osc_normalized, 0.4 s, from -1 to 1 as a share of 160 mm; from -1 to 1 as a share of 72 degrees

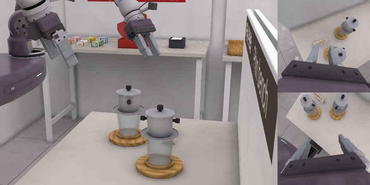R 310 -119 329, 27 34 -90, 73 -69 -5, 94. L 489 220 280, 48 -36 -80, -61 -79 -1, 35. Base. Camera 684 -1040 521, -18 94 -28, 98 19 0

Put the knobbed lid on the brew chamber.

done
